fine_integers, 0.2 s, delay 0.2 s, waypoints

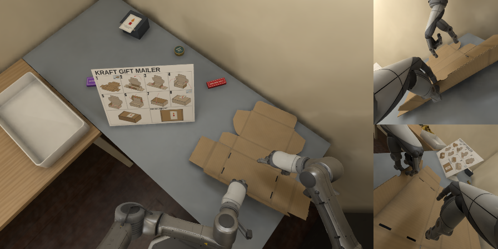R 679 -119 101, 1 0 -100, 11 99 0, 60, tips 10 -1 134, 16 104 135, 7 47 80, -11 44 71. L 544 -24 75, 25 0 -97, -97 1 -25, 0, tips 18 -43 122, 21 -57 121, 7 -49 68, -11 -47 60. Base. Camera 394 119 1026, 32 16 -93, 42 -91 -2
67891,-11854,10090,1724,31224,-13,6025,1016,-109,13358,1597,10370,13509,701,4701,8041,-1073,4389,7081,54399,-2394,7548,-20743,20937,-2696,0,1841,-4263,12164,2097,-5671,12150,664,-4892,6791,-1077,-4702,6005,0,0,0

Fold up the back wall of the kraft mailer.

66802,-12357,10490,1558,31393,17,6083,977,-138,13351,1676,10373,13521,702,4702,8051,-1071,4389,7090,52527,-2157,4548,-19347,19487,-5000,12,1939,-5058,11870,2097,-4975,11852,661,-4895,6851,-1077,-4609,6080,-6,-14,0
